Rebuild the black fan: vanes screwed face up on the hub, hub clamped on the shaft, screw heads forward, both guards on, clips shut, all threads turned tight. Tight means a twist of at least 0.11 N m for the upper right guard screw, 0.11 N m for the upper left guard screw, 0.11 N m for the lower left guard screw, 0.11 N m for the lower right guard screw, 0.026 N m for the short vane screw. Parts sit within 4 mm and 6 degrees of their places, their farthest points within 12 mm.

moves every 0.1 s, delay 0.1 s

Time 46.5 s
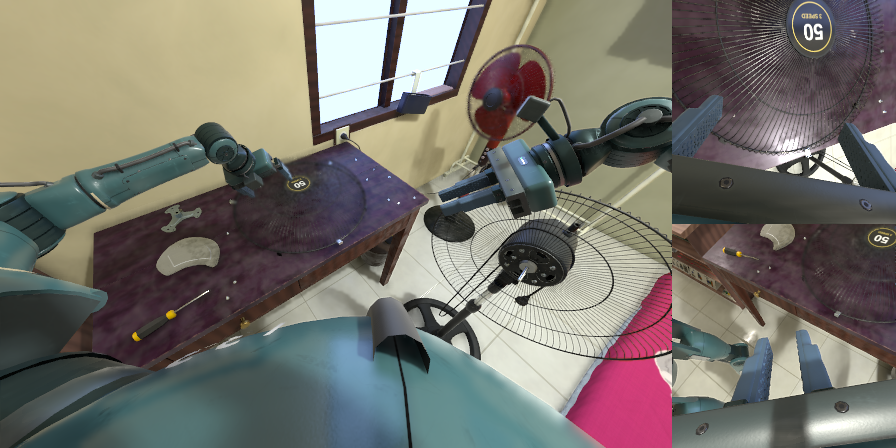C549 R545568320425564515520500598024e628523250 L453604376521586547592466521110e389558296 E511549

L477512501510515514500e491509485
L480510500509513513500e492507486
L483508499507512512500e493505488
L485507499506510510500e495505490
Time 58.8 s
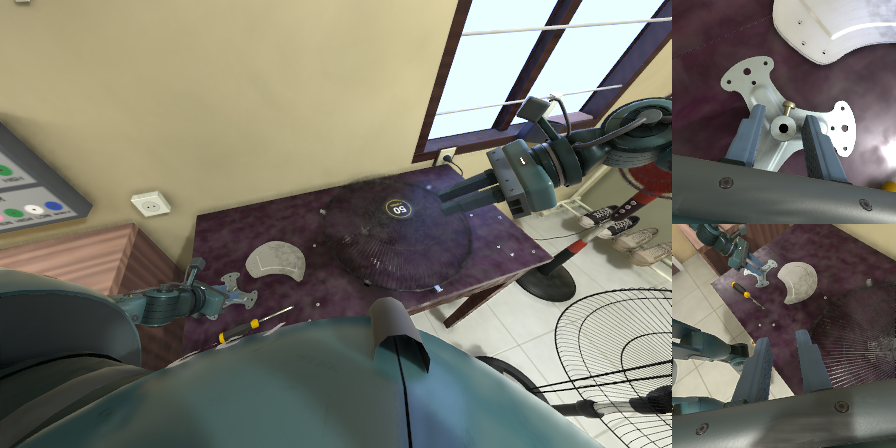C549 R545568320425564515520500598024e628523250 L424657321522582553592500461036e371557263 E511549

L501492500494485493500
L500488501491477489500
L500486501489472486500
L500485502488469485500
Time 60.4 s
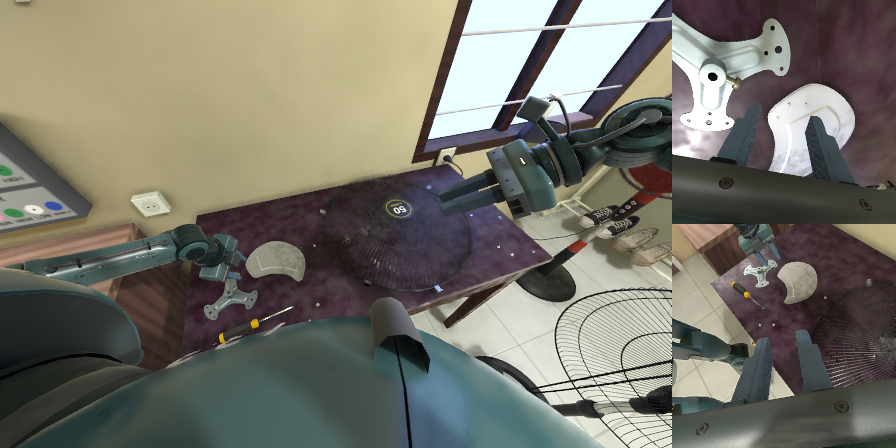C549 R545568320425564515520500598024e628523250 L430647335510596528504472596044e376565269 E511549

L506499514491465494500
L507499514492464495500
L507499514493464495500
L506499514492465496500
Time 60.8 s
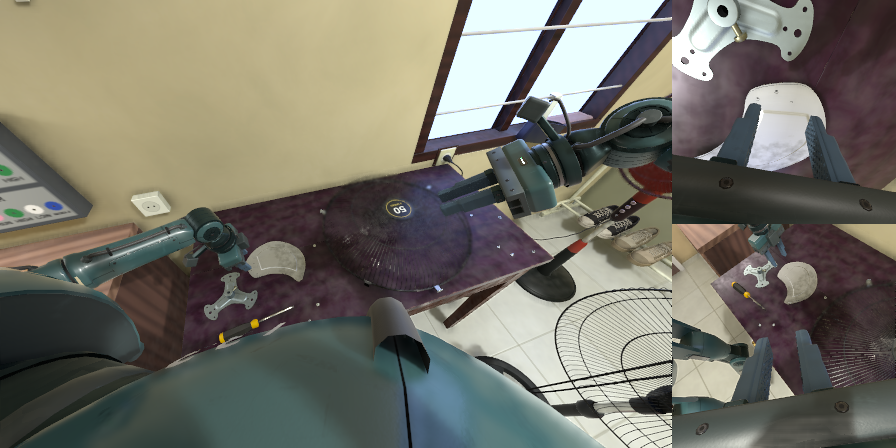C549 R545568320425564515520500598024e628523250 L432646341507598521459484590044e382574273 E511549

L506499515492464497500
L507499514492464497500
L507499514492464497500
L507499514492464497500
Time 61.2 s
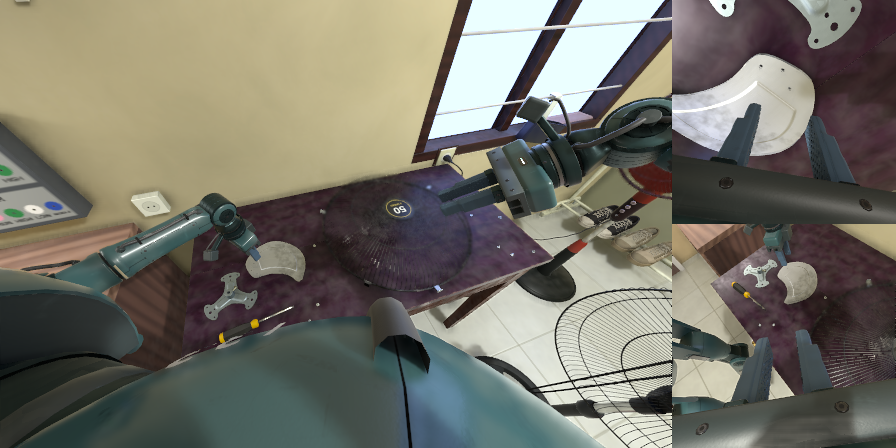C549 R545568320425564515520500598024e628523250 L435646348504599511415498552044e390582279 E511549

L507499514492464498500
L507499514492464499500
L507501514493464500500
L507503513493464501500
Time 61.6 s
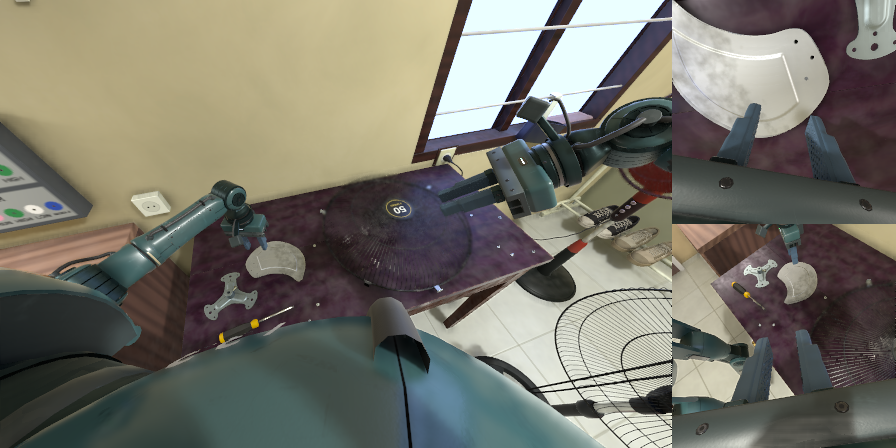C549 R545568320425564515520500598024e628523250 L437645353504600502400504508044e399587286 E511549

L507504513493466502500
L507504515495473502500
L507504515497483502500
L504503510499492501500
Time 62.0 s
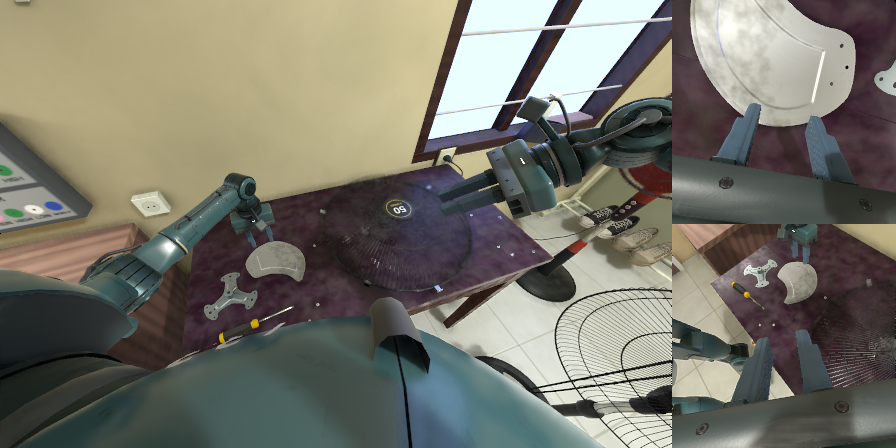C549 R545568320425564515520500598024e628523250 L440647360503600494409500458044e410589292 E511549

hold
hold
hold
hold
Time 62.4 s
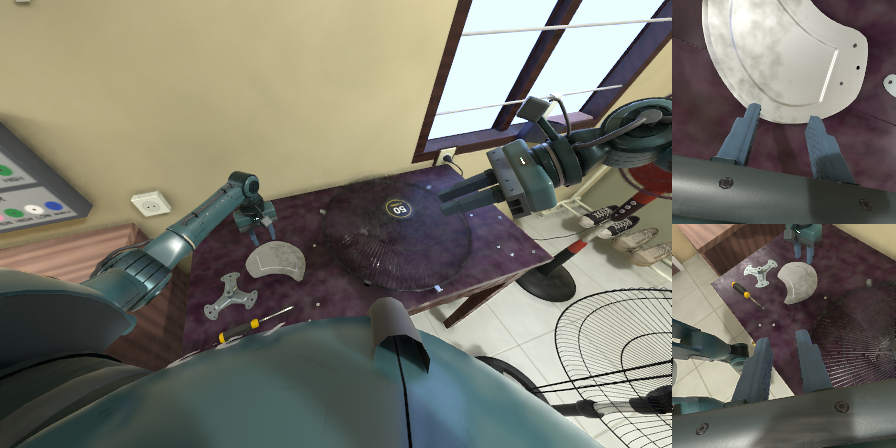C549 R545568320425564515520500598024e628523250 L441648361503600494411500455044e413589295 E511549

hold
Le494492504
L500500501e489486507
Le487483508
Le489483508
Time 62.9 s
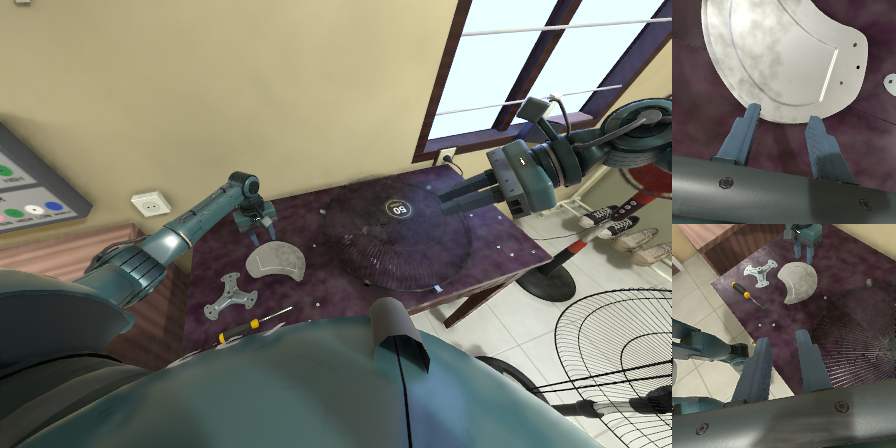C549 R545568320425564515520500598024e628523250 L441648362503600494411500455044e410586296 E511549

L500499501e490483507
L500499501e492483507
Le492482507
Le494482508
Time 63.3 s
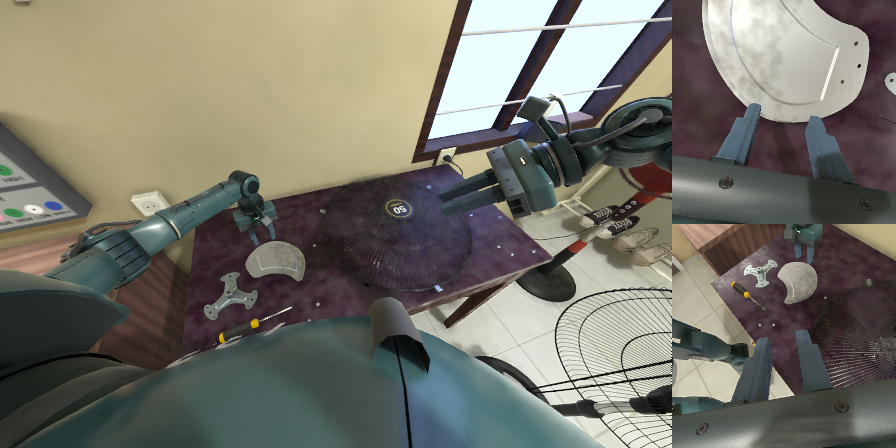C549 R545568320425564515520500598024e628523250 L441648362503600494411500455044e406579299 E511549

L500499500
Le498493503
hold
hold
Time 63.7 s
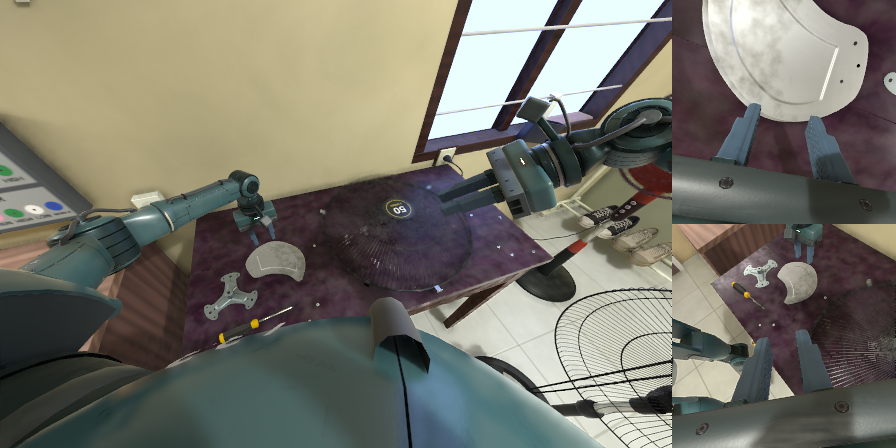C549 R545568320425564515520500598024e628523250 L441648361503600493411500455044e405574302 E511549

hold
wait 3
L499506500
L498513499
L497518499
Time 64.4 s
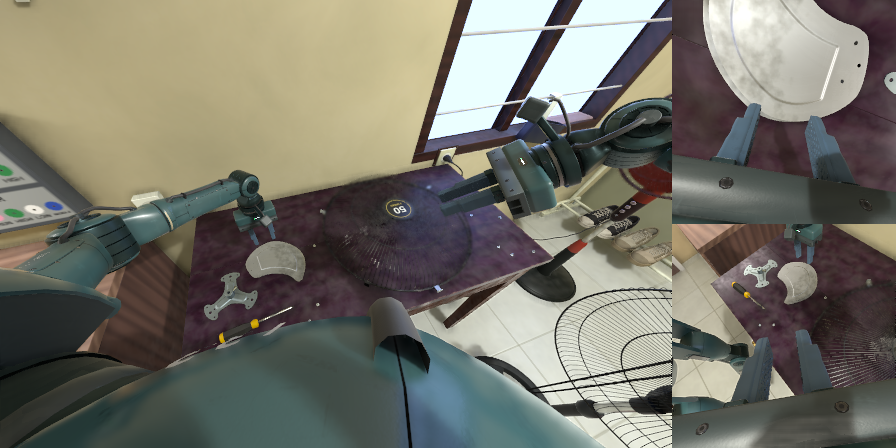C549 R545568320425564515520500598024e628523250 L441648362503600493411500455044e405574302 E511549

L497519500501499500500
L498517500
L499514500
L500508500
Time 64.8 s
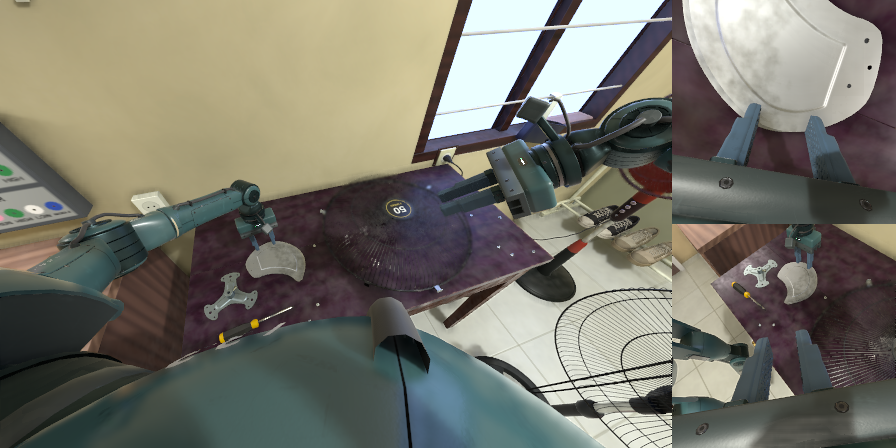C549 R545568320425564515520500598024e628523250 L440656361503600494411500454044e407577301 E511549

hold
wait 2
L500501500
hold
L500503499
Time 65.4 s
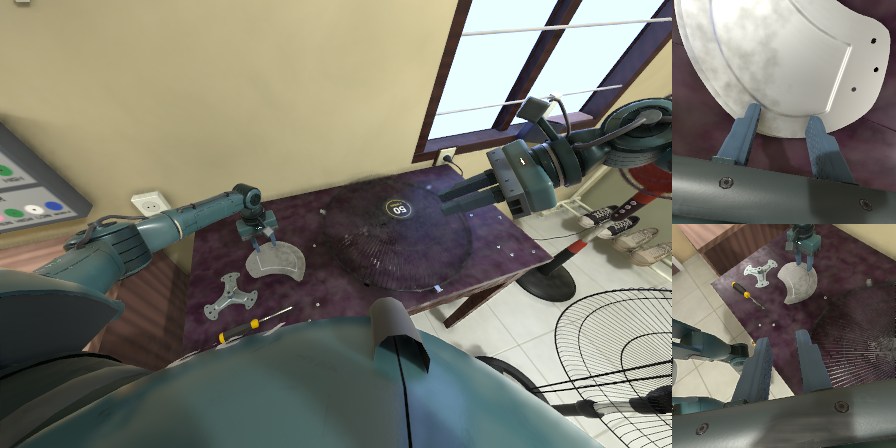C549 R545568320425564515520500598024e628523250 L440658361503600494411500454044e408578301 E511549

hold
hold
hold
L500502499
L498502499
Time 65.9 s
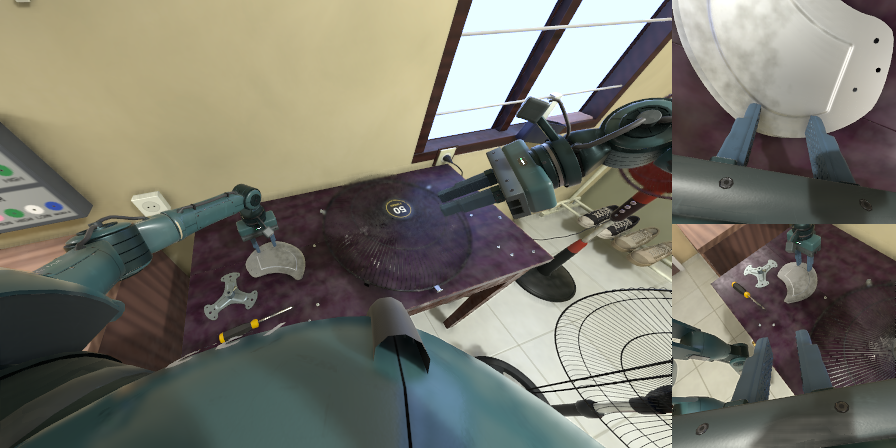C549 R545568320425564515520500598024e628523250 L440658361503600495411500454044e408578301 E511549

L490503501
L481503502
L476502503
L476502503
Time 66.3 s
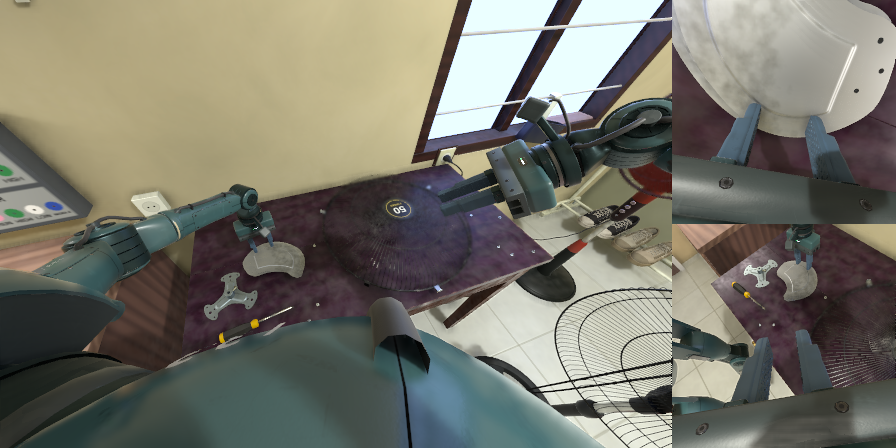C549 R545568320425564515520500598024e628523250 L436659362503600494411500454044e407577301 E511549

L476502503
L476502503
L476502503
L477502503
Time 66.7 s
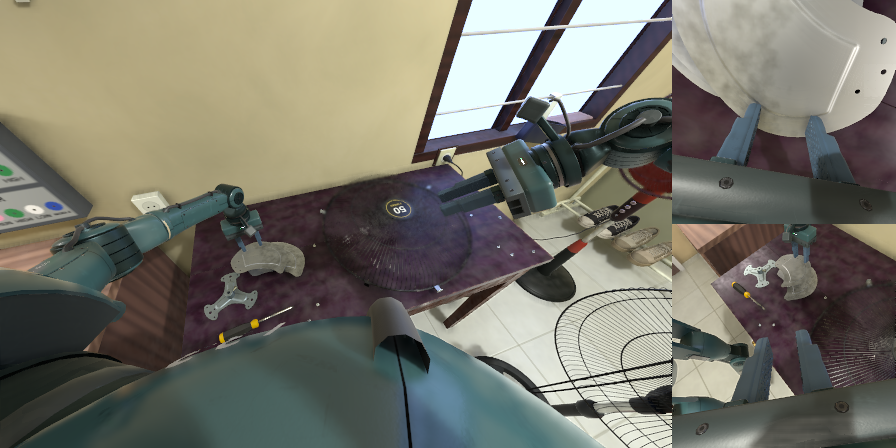C549 R545568320425564515520500598024e628523250 L426659363503600494411500454044e405577300 E511549

L477502503
L478502503
L486502502
hold
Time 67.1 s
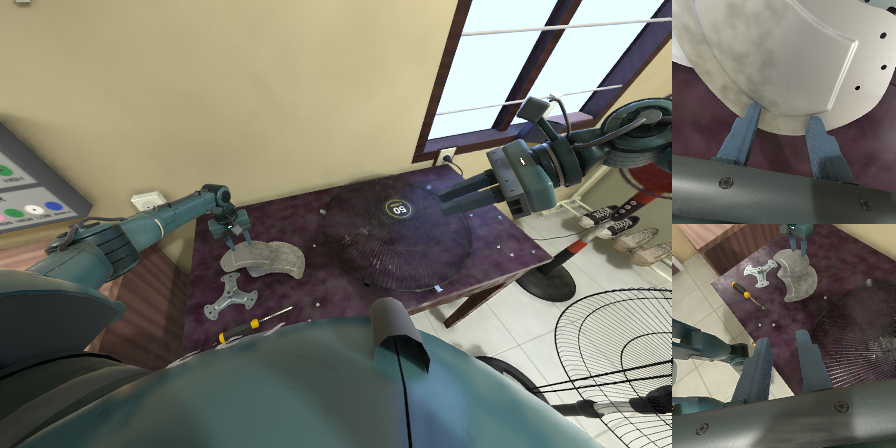C549 R545568320425564515520500598024e628523250 L416660365503600494411500454044e404576300 E511549

hold
hold
L500504499
L500506499
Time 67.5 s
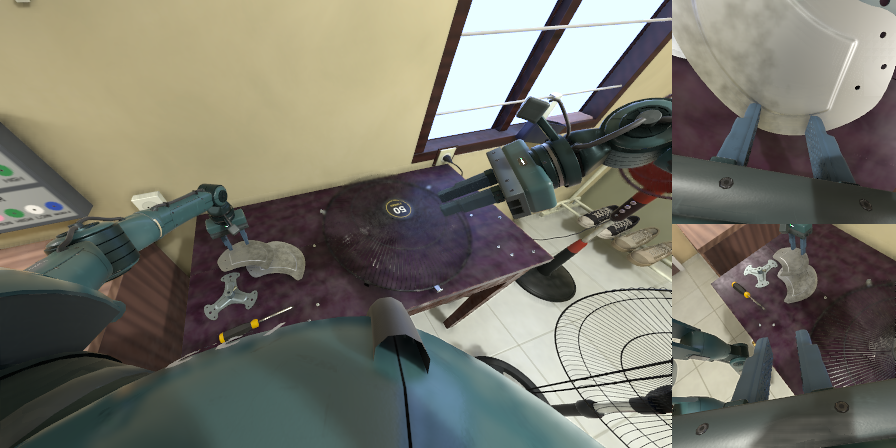C549 R545568320425564515520500598024e628523250 L415660365504600494411501454044e404576300 E511549

L500509499
L501512499
L501513498
hold
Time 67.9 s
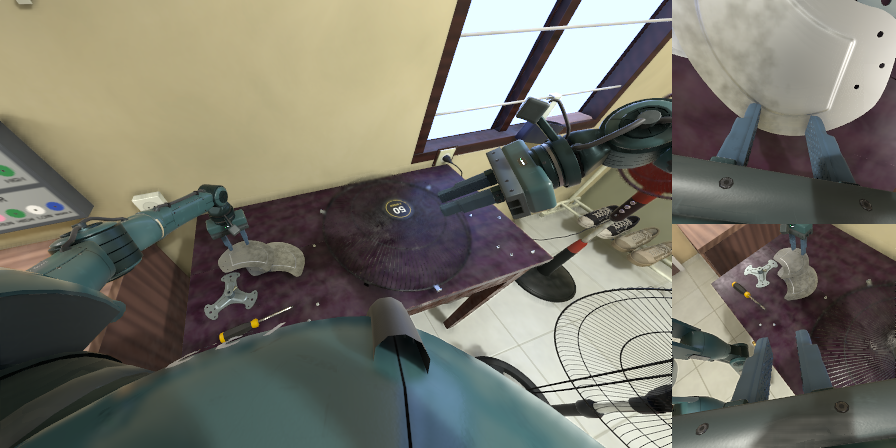C549 R545568320425564515520500598024e627523251 L415660366503600495411500454044e404576301 E511549

hold
L499514497499499500500
L497515495499495500500
L493516493498491500500
L490517489498487500500
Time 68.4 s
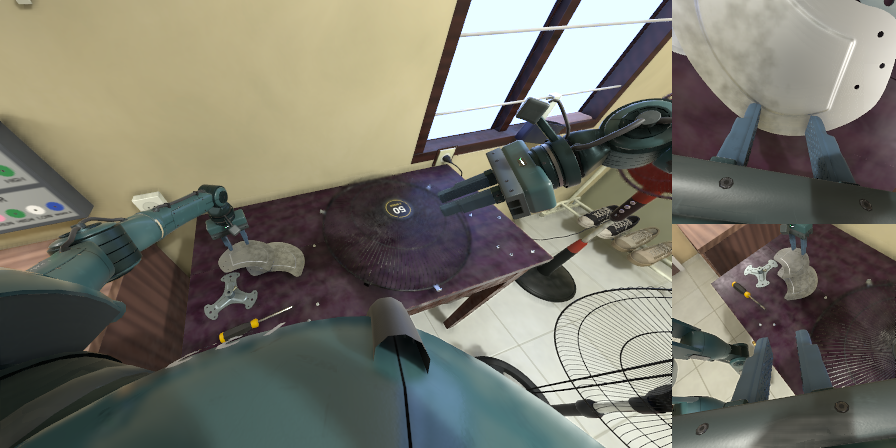C549 R545568320425564515520500598024e627523251 L415660366503600495412501453044e404577300 E511549

L487518486498485500500
L486518485498484500500
L486518485497483500500
L486519484497483500500
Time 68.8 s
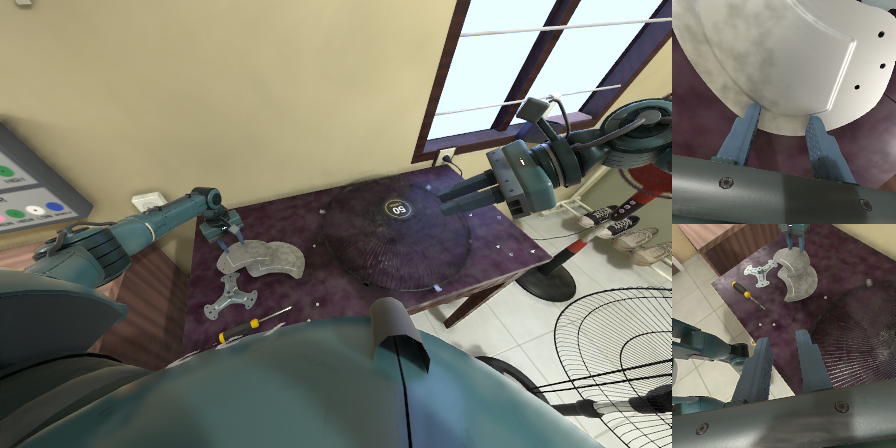C549 R545568320425564515520500598024e627523251 L411660364504600497424501435044e400576298 E511549

L486519484497484500500
L485519484497484499500
L485519484498484499500
L486519484498484500500
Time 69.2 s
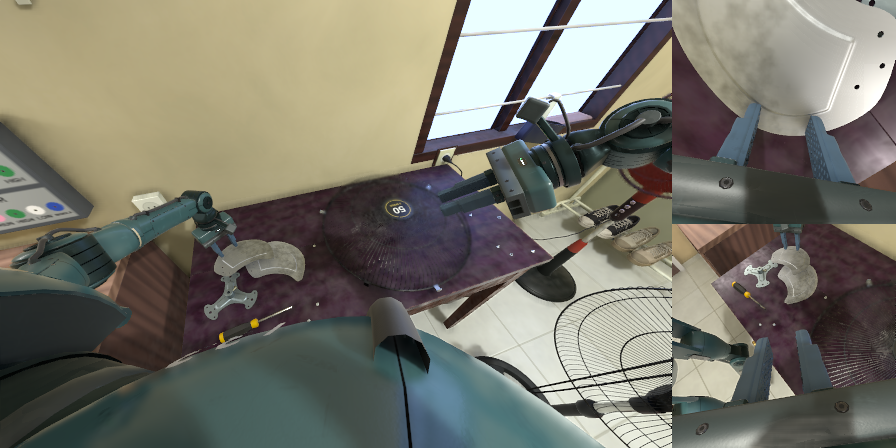C549 R545568320425564515520500598024e627523251 L406660361505600498441501419044e396576294 E511549

L488519485498485500500
L490519487497488499500
L493519488497492499500
hold
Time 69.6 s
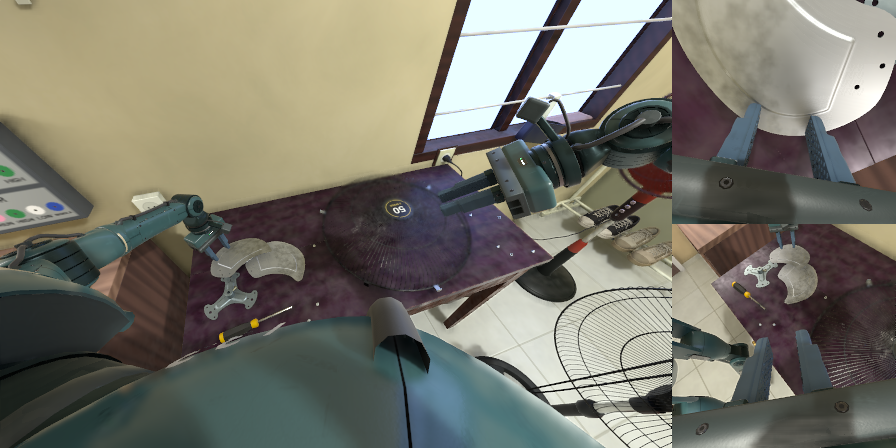C549 R545568320425564515520500598024e627523251 L402660358505600499459501409044e392575291 E511549

L497520491
hold
hold
L496519491498498500500
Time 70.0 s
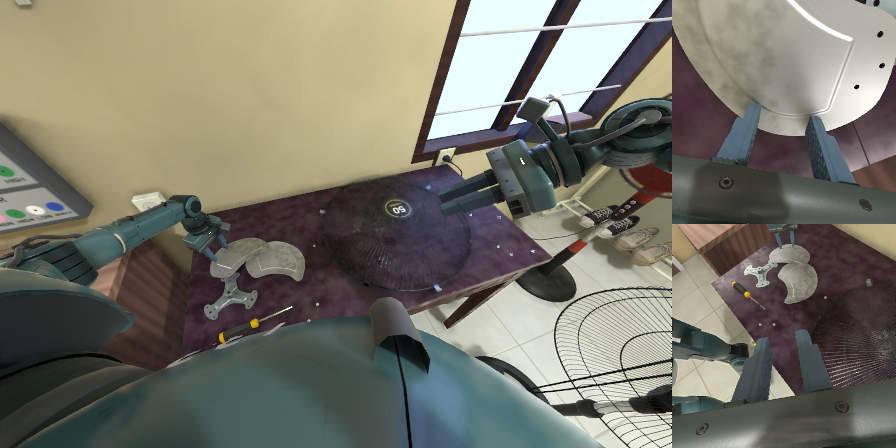C549 R545568320425564515520500598024e627523251 L401660357506600499461501408044e392575290 E511549

L493519488497495500500
L490520485496491500500
L488519482497487500500
L487519480497485500500
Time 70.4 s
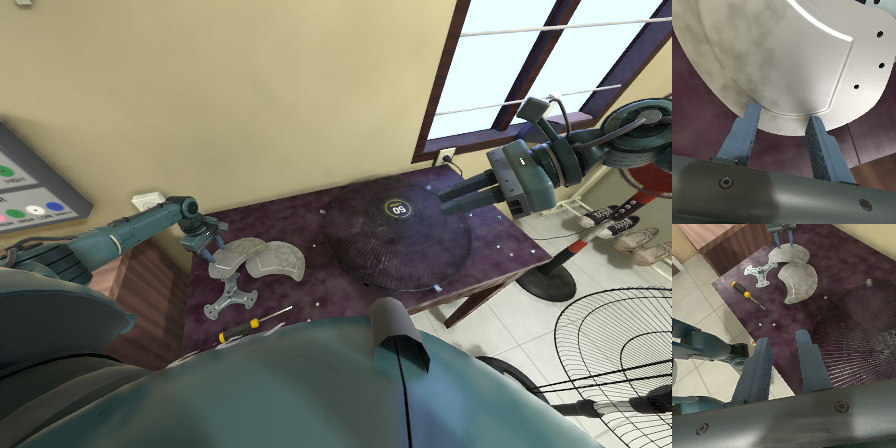C549 R545568320425564515520500598024e627523251 L399660356506600499470500405044e391575289 E511549

L487520479497485500500
L488520479497484500500
L489520479497484500500
L491520479497485499500
